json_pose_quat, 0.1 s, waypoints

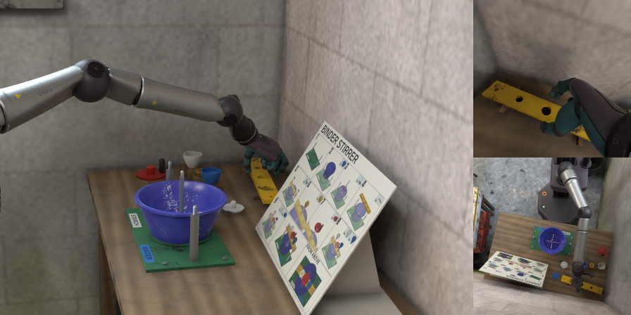R 856 165 49, 10 36 -93, 96 -27 0, 59, tips 15 10 124, 23 83 125, 6 84 125, -10 40 66, -21 39 59. Base. Camera -10 -1604 746, 39 87 -32, 92 -39 4
{"arm": {"position": [0.856, 0.165, 0.049], "rotation": [0.116, -0.781, -0.595, -0.153], "gripper": 0.059, "thumb": [0.015, 0.010, 0.124], "index": [0.023, 0.083, 0.125], "middle": [0.006, 0.084, 0.125], "ring": [-0.010, 0.040, 0.066], "little": [-0.021, 0.039, 0.059]}, "base": [0.000, 0.000, 0.000]}

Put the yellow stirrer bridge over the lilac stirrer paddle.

{"arm": {"position": [0.855, 0.165, 0.034], "thumb": [0.015, 0.011, 0.124], "middle": [0.007, 0.083, 0.125], "ring": [-0.010, 0.041, 0.066]}, "base": [0.000, 0.000, 0.001]}
